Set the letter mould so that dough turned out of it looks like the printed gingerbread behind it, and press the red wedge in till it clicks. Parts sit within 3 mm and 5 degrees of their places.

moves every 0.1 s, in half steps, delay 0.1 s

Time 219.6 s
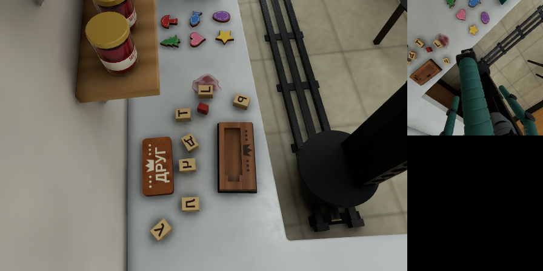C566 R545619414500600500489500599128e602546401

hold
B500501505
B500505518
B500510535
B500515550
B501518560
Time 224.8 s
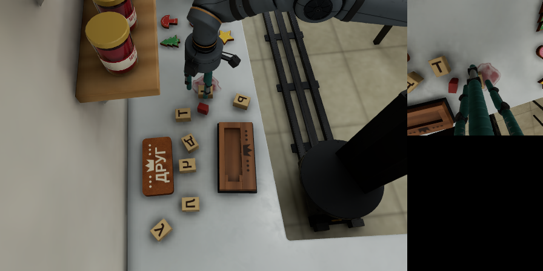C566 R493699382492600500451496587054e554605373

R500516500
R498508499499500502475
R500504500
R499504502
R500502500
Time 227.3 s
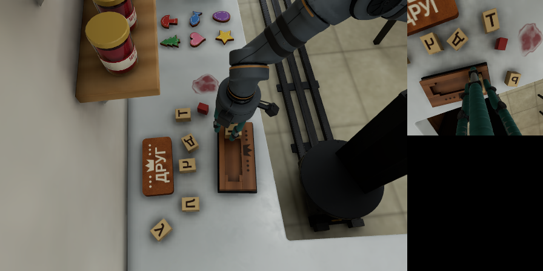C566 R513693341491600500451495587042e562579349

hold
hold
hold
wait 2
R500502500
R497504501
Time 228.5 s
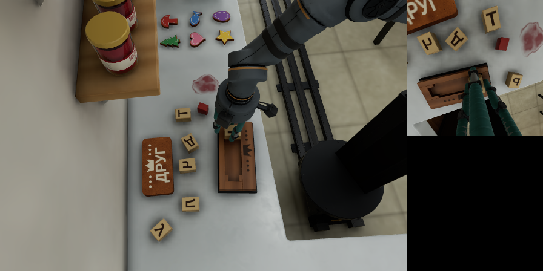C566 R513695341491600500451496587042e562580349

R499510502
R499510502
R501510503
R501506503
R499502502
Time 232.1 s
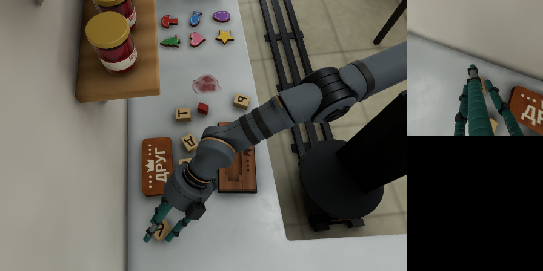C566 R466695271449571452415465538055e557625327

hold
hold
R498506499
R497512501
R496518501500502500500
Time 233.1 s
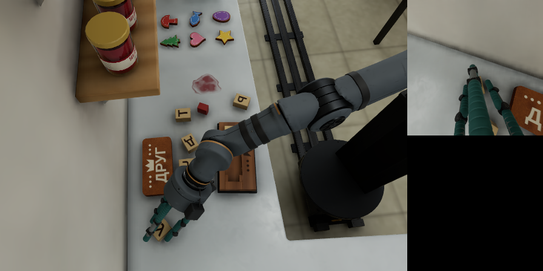C566 R465700271448571452415465539055e557631324

R499506502
R499504502
hold
hold
hold
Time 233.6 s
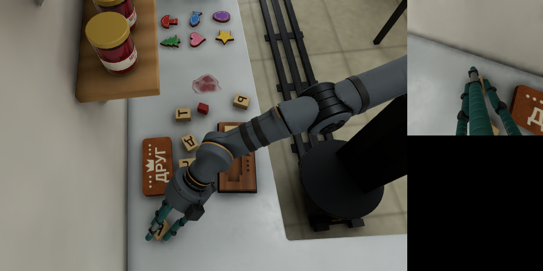C566 R465702271448571452415465540042e558633324

hold
hold
R498484499
R500468500e494474517
R511456504503496499500
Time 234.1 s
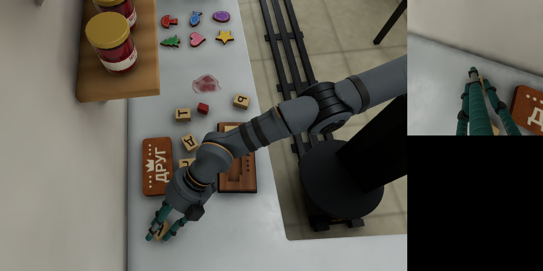C566 R465700271448571452416464540042e557630325

R527452507503488497500
R551464511506476496500
R575484515506466494500
R592500517506458494500
R601508520505452493500
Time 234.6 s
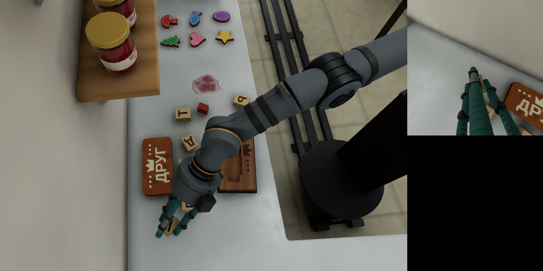C566 R478691274459574447409465521042e561620337

R605510520502450494500
R605510520499450496500
R605510520497450497500
R603510519495450496500
R601512520492452497500
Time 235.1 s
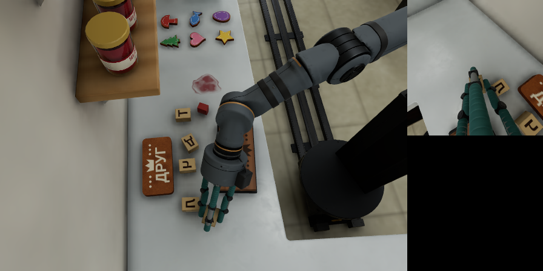C566 R506694279486576436408466480042e568621350

R593516518490456499500
R569522514490466499500
R545526509492478499500
R522524503496488499500
R508520501
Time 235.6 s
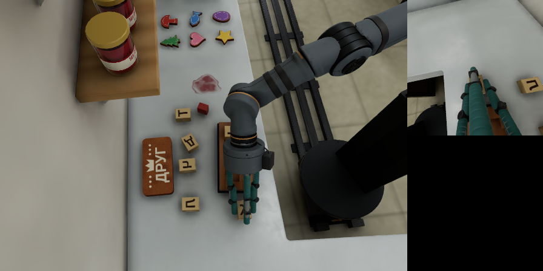C566 R524699283507571430418464456042e570626355

R502514501
R500510500
hold
R500502500
hold
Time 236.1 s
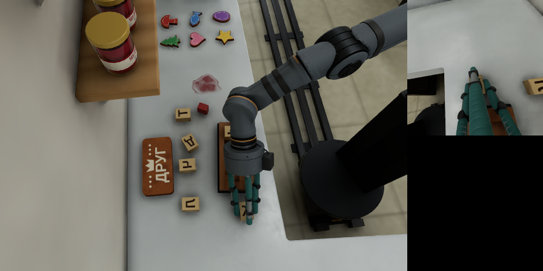C566 R525702283508571430418464455042e570628355

hold
R500502500500500500510
R500502500500500500509
R500500500
hold
R500498500
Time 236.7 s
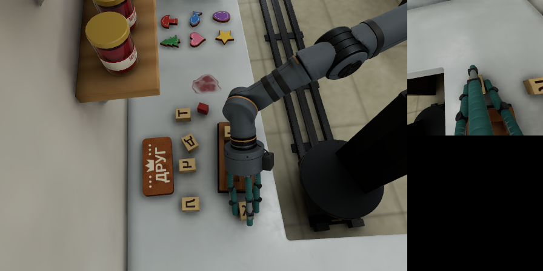C566 R525702283508571430418464455052e570628355

hold
hold
hold
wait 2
R500486500
R500470500
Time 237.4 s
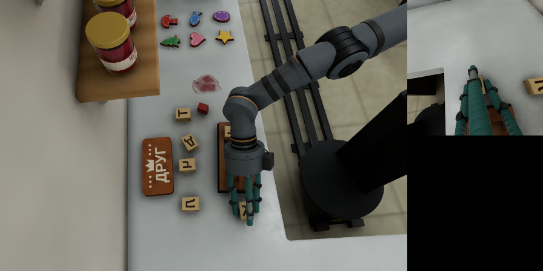C566 R525702283508571430418464455051e570627355

R500454500503502499500
R500448500504506495518
R498456499511514487500
R497474501520524479500
R496490501526534475500
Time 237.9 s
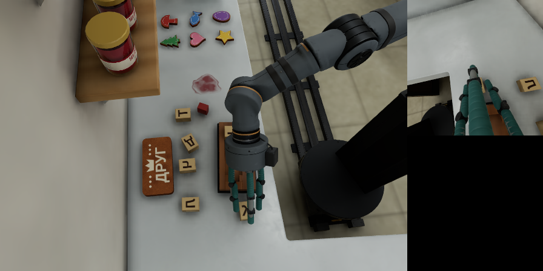C566 R525690283507574433413472460059e571616353

R496502499529540472500
R494506500531544471500
R493508502531548473500e493474459
R493508502531550477500
R495506502531550479500
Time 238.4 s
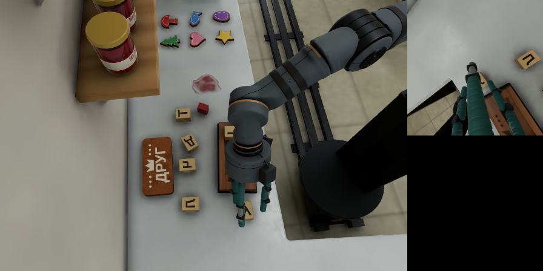C566 R523691284505588454400504496069e569607343

R496506501531552483500
R494508500531554485500
R494506500530554487500
R495506502531554490500
R495506502530554493500e498506446
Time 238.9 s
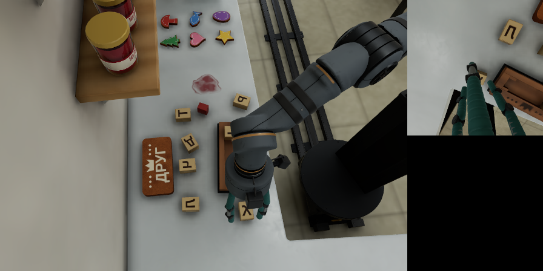C566 R521692284503598478413513547069e567602329

R495508502527552497500
R495510502523544500500
R496512501518534502500
R498514499510520501500
R500510500506510500500
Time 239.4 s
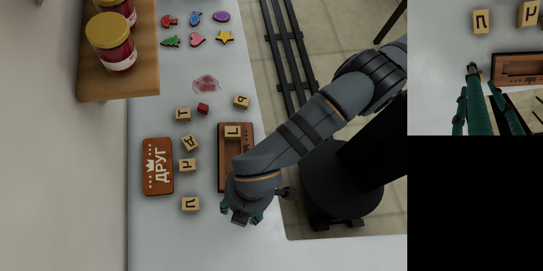C566 R520695285500600499439501579069e566606319

hold
R500502500
hold
hold
hold
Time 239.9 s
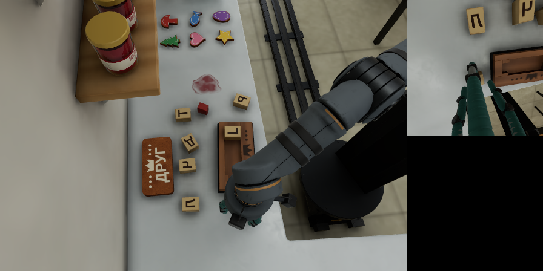C566 R520696285500600501441500581069e566606318

R498504499
R498510499
R498516499500502500500
R498520499
R498522499
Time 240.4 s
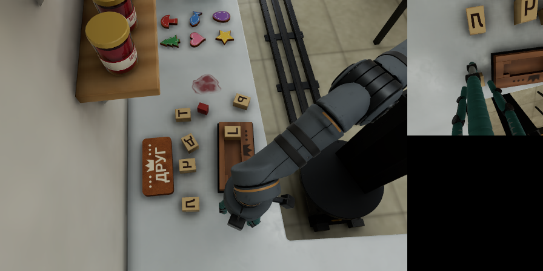C566 R520699285500600501442500581069e566608317

R500520500
R501514498
R500508500497500501475
R500504500
R499504502
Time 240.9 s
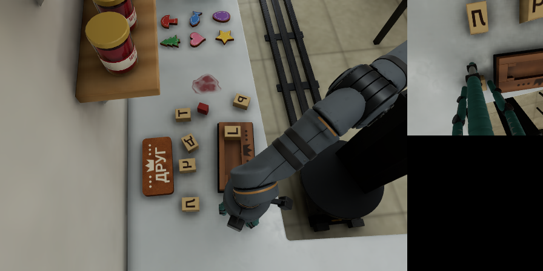C566 R520703285500600500442500581061e566610318

hold
hold
hold
R500488500
R500474500
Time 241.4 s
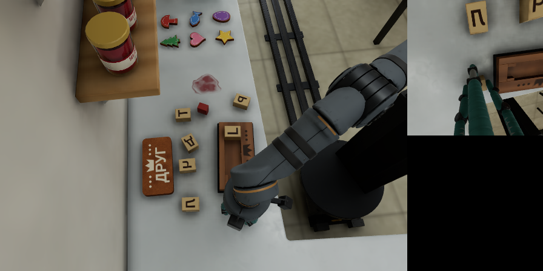C566 R520703285500600500442500581056e566611317

R500458506500496500500
R501452515501488498500
R498460529501470498500
R497474546502454501500
R497486558502442501500e504480544
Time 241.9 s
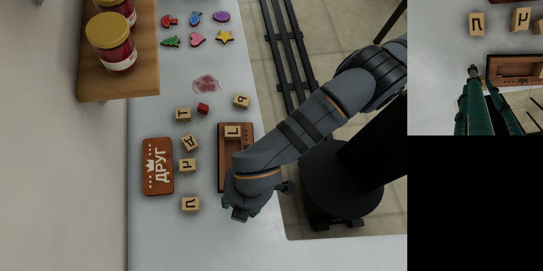C566 R519692291499600500426500567056e567601323

R495492568500434500500
R497498571501430498500
R495498570501428498500
R495500570502428501500
R495498570502428501500
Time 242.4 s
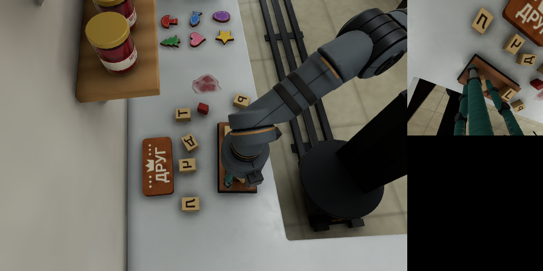C566 R518691310499600500400499507056e567595337

R497500569502430501500
R496502566502436501500e505496546
R496508554502448501500e504502537
R497510539501460498500
R499512521501476498500
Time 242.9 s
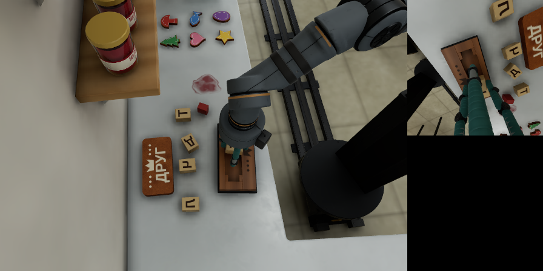C566 R517692325499600500411499454056e567594347

R499510508502490501500
R499506502
hold
hold
hold
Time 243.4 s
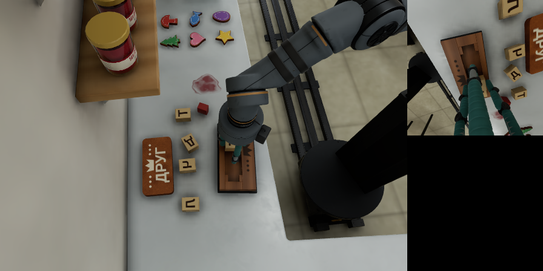C566 R517693327499600500413499450056e567594348

hold
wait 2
R499500502
R500504506499500502500
R502506507
R501508504
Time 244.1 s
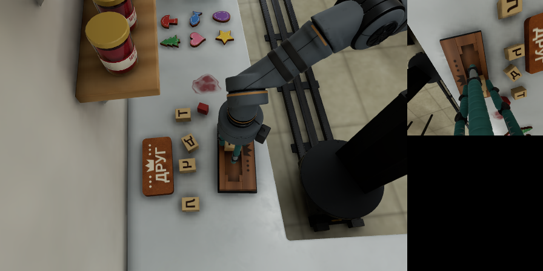C566 R517694327498600500413498450056e568594349

R500508500
R501510498
R500510500
R501510503
R499510504
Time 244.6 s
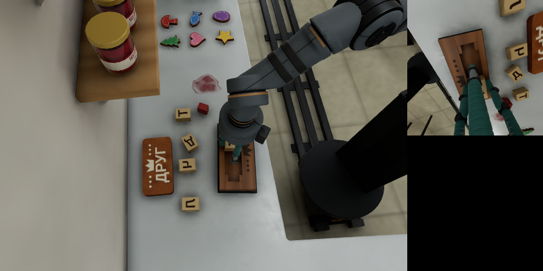C566 R517696328498600500413498450056e567596348

R499510502
R499508502
hold
hold
R500502500500500500510
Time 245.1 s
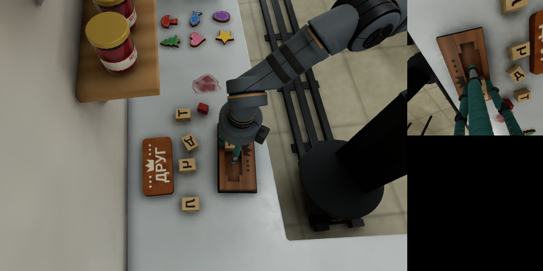C566 R517698328498600500413498450056e567597349

R500500500500500500509
hold
hold
hold
hold
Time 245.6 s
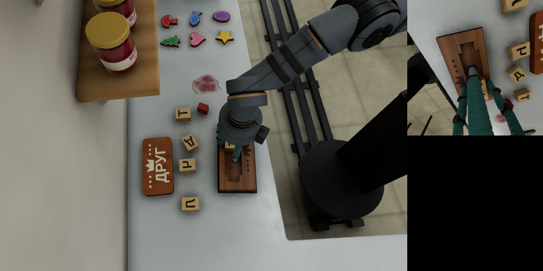C566 R517698328498600500413498450065e567597349

hold
R499488502
R501474503
R502464511497502501500
R505464523495506502504
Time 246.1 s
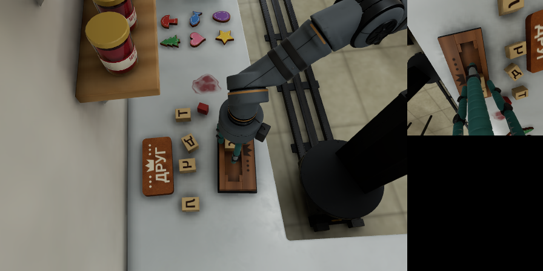C566 R517694329498600500413498450065e567595349

R509474548489512502500
R512490568484516503500
R515504584480520504500
R517512591476524502500
R516512594476524502500e535508599
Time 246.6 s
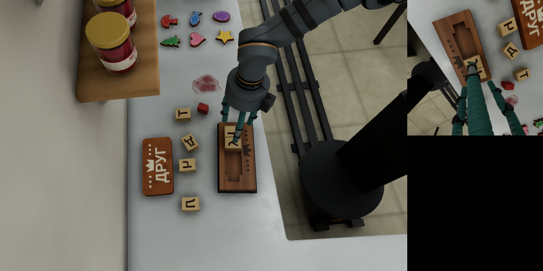C566 R521691348493599485406488467069e576588370

R517512593476522502500e530512595
R516512582478520501500e529512582
R512512568481518500500e517512567
R510508546488512498500
R503502527494506500500
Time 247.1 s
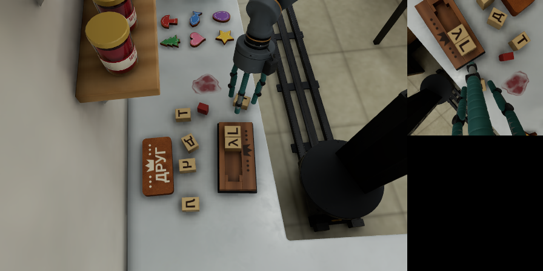C566 R524694367488595470403483486069e582590388

R503502510
R501500503
hold
hold
hold
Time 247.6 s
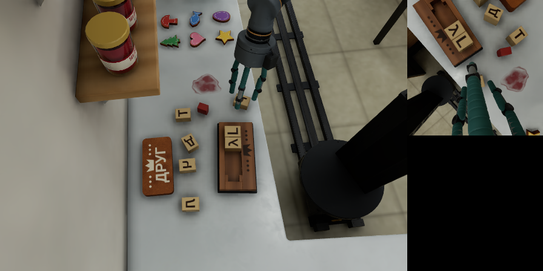C566 R525694369487594468402482487069e583590391

R501506498
R501512498
R499518497
R499520497498500499500
R501522498
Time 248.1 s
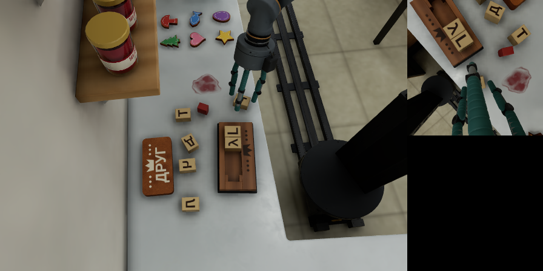C566 R525697369488594468402483487069e582592391

R500520500500500500500
R500514500
R500508500500500500475
R500504500
R500504500
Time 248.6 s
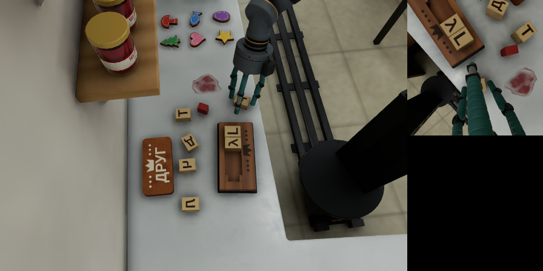C566 R525701368488594468402483487063e581595391

hold
hold
hold
hold
hold
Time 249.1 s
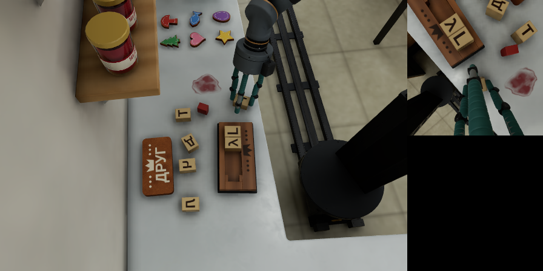C566 R525701368488594468402483487056e581596391

R500486500
R500468500
R500448500501502498500
R501438496501508496500
R498448487503522492500
